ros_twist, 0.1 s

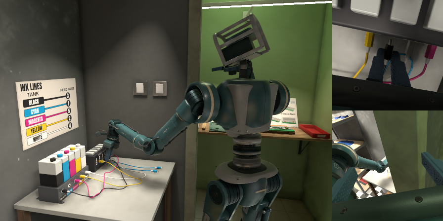R 355 -125 564, -2 99 -14, 100 2 0, 110. L 512 530 54, 15 20 -97, 79 -62 -1, 13. Base. Camera -764 759 570, 89 -42 -18, -43 -90 1

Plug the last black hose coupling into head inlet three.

right_twist: {linear: {x: 0.000, y: 0.000, z: 0.000}, angular: {x: 0.00, y: 0.00, z: 0.00}}
right_gripper: {position: 0.110}
left_twist: {linear: {x: 0.022, y: 0.027, z: -0.002}, angular: {x: 0.00, y: 0.00, z: 0.00}}
left_gripper: {position: 0.000}
cmd_vel: {linear: {x: 0.000, y: 0.000}, angular: {z: 0.00}}
